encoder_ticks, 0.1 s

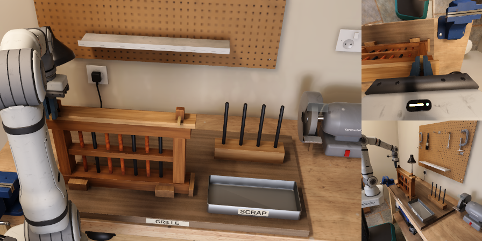R joints -31 -7 118 0 69 18, 357 181 319, 0 0 -100, -23 97 0, 7. Torso joints 546. Camera -455 -477 1001, 77 26 -58, 32 -95 1
1691,1966,3390,2048,2835,2252,7,546

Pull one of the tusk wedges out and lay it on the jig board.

1672,1916,3434,2048,2841,2271,0,546
